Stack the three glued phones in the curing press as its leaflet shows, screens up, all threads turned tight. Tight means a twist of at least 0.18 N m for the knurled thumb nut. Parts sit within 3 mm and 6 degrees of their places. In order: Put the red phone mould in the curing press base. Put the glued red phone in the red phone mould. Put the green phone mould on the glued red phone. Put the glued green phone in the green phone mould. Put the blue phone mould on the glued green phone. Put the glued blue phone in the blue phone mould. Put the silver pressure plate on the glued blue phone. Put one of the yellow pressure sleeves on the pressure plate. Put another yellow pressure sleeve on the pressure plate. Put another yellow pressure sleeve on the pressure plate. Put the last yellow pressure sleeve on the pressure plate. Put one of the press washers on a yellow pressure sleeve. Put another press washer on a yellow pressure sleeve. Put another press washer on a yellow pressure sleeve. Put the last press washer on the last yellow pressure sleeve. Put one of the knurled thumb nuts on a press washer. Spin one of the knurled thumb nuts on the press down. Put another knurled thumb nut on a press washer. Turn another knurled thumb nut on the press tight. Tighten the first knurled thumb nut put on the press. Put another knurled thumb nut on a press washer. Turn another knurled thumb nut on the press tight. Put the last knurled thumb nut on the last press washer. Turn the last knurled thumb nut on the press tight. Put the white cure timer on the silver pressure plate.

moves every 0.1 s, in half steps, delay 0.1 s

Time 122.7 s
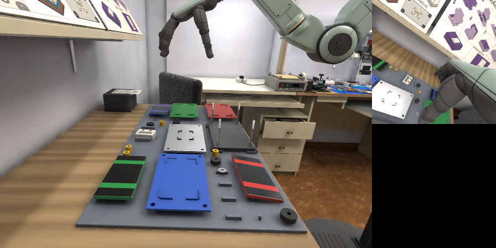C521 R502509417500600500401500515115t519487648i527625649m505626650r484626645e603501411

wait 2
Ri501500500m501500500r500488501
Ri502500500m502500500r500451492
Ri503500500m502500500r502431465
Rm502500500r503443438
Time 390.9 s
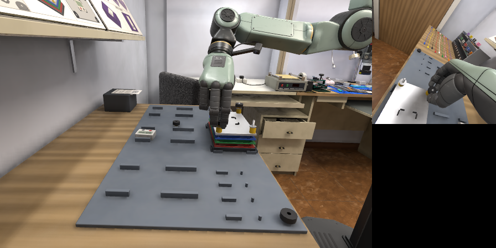C521 R525548381500600500476500403019t518537650i531575650m508573651r486548580e613492409

R500500500t504529490i498486496m499489494r500500497
Rt504531489i498486496m499489494r500500496
R503500500t504531489i498486495m499487494r500500496
R501500499t505530489r500500497
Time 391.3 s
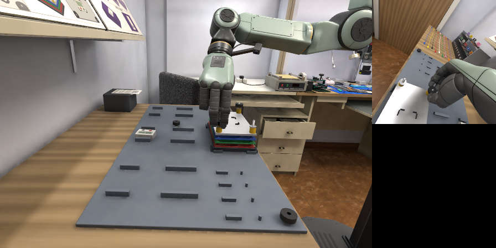C521 R525548381500600500476500403015t518539649i531573650m508572650r486548577e613492409

Rt506531489i497485495m500487494r500500497
Rt506534486i497484494m500486493r500501497
Rt507536485i496483494m499484493r500501497
Rm499484492r500501497
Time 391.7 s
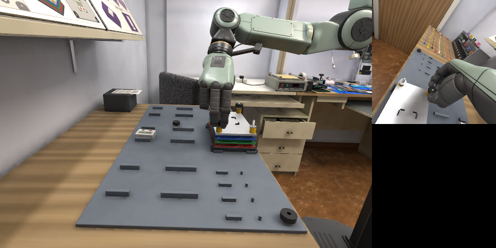C521 R525548381500600500476500403015t518539649i532573650m508572650r486549572e613492409

R501500499500512500500t506535486m499485493r500501497
R501500499500528500500t506534486
R501500499500542500500i498483494m499486493r500501498
R501500499500548500500t507533487i498484494r500502499
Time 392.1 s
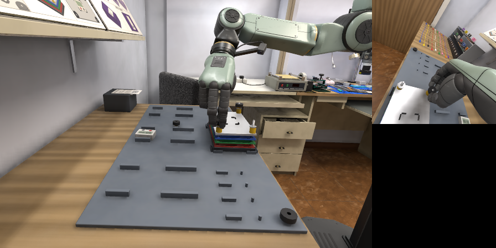C521 R525548381500600500462500407015t517539649i530573650m508572650r486550569e616493409

R501500499500550500500t509532488i498485495
R501500499501548501500t511531488i497487495
R501500499501538501500t513530489
R500500500499526501500
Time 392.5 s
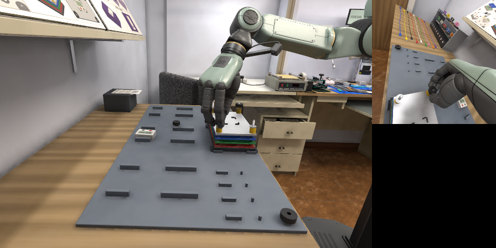C521 R525548381500600500433500426014t512540648i531571650m508574650r486552568e626496408

R499500499500520500500t515529489
R500500500500496500500
Rt517530489
hold
